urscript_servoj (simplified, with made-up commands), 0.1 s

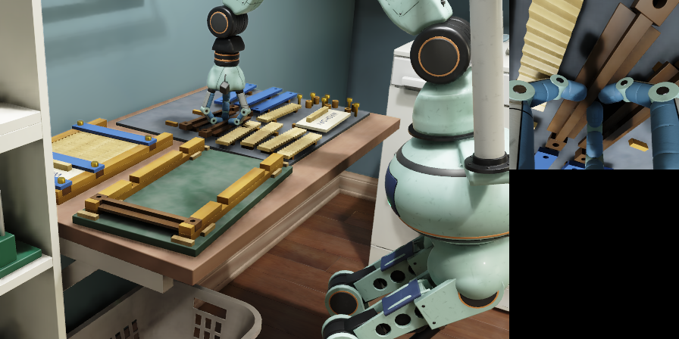R joints 17 29 105 6 35 0, 438 -145 22, 0 0 -100, 93 -37 0, 14, tips 0 -17 132, 11 8 132, -12 8 132. Torso joints 186. Base. Camera 149 1415 550, 12 -92 -38, -99 -15 4
servoj([0.3021, 0.5134, 1.8377, 0.1001, 0.6147, -0.0034])
rq_move(231)
set_thumb([0.000, -0.017, 0.132])
set_index([0.011, 0.008, 0.132])
set_middle([-0.012, 0.008, 0.132])
set_torso([0.186])
set_base([0.000, 0.000, 0.0000])

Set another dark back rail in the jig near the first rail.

servoj([0.3027, 0.4984, 1.8391, 0.0982, 0.6277, -0.0018])
rq_move(236)
set_thumb([0.000, -0.016, 0.131])
set_index([0.010, 0.005, 0.131])
set_middle([-0.011, 0.007, 0.131])
